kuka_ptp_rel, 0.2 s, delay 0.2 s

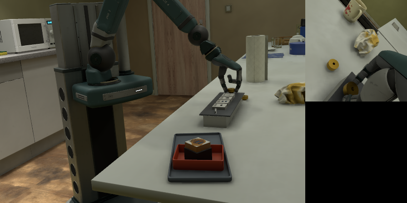R joints -39 18 122 3 0, 451 330 59, 0 0 -100, 78 62 0, 11, tips 16 29 125, 15 67 126, 7 43 70. Torso joints 470. Base. Camera 1216 -565 318, -80 55 -24, 58 81 -8

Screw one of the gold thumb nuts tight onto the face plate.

GRIP(16.4)
SET_thumb({thumb_x -11.2, thumb_y 2.3, thumb_z -1.0})
SET_index({index_x 10.8, index_y -1.6, index_z -0.9})
